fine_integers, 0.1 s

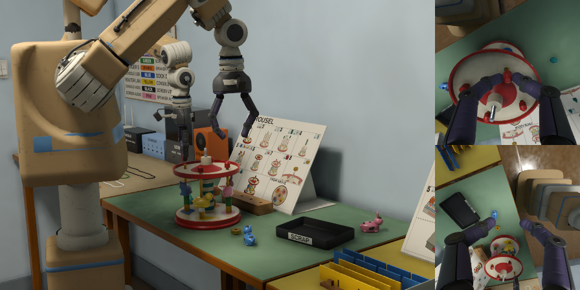R 370 -108 1111, 0 0 -100, -100 4 0, 37, tips 0 -27 145, 0 27 146. L 331 296 982, 0 0 -100, 7 100 0, 11, tips 0 15 146, 0 -13 146. Base. Camera -39 -1503 1356, 25 95 -18, 96 -26 -3
37035,-10830,111092,-21752,22644,10,3720,0,-2688,14544,0,2692,14620,33111,29638,98220,1146,31372,38,1143,0,1465,14593,0,-1338,14625,0,0,0

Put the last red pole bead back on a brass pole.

37043,-10851,111087,-21753,22644,6,3771,0,-2711,14550,0,2768,14618,33033,29643,98064,1141,31372,38,0,0,-635,13593,0,1663,13025,-3,4,4
